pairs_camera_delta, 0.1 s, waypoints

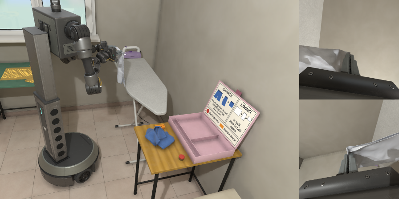R -248 -408 1859, 62 -36 70, -9 85 52, 3. L -309 -465 1923, 89 -17 43, 9 -84 -53, 2. Base. Camera 1049, 9 -84 -53

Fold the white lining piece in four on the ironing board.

R: position x=-10 y=+0 z=-5 rotation rx=+0.6 ry=-1.3 rz=-0.6 grip=+2 | L: position x=-11 y=+1 z=-6 rotation rx=-0.1 ry=+0.8 rz=+0.6 grip=-2 | base forward=+0 left=+0 turn_left=+0.0
